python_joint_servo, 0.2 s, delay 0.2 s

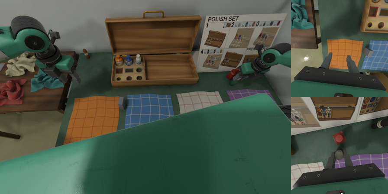R joints 50 102 -80 109 83 -50 24, 382 -624 847, 17 -3 -98, -21 -98 0, 26. L joints 92 50 -93 120 90 -88 50, 492 203 981, 0 1 -100, -34 -94 -1, 48. Torso joints 637. Base. Head -15 62. Camera 116 -18 1409, 45 -12 -88, -26 -97 0
right.servo_j([0.868, 1.776, -1.390, 1.907, 1.449, -0.878, 0.417])
right.gripper.move(0.026)
left.servo_j([1.605, 0.868, -1.631, 2.090, 1.567, -1.536, 0.873])
left.gripper.move(0.048)
torso.move(0.637)
base.move(0.000, 0.000, 0.000)
head.move(-0.263, 1.083)

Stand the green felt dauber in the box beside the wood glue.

right.servo_j([0.874, 1.787, -1.376, 1.917, 1.458, -0.897, 0.414])
right.gripper.move(0.016)
